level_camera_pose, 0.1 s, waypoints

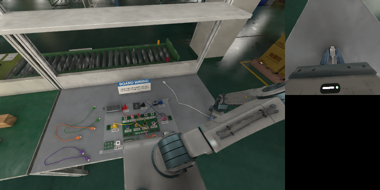R 541 786 385, 6 100 -6, -58 -1 -82, 21. Base. Camera 802, 0 79 61, 100 0 0
R635697346506600494442499418021 B500500500

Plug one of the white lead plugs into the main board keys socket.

R635696346524595482443499418021
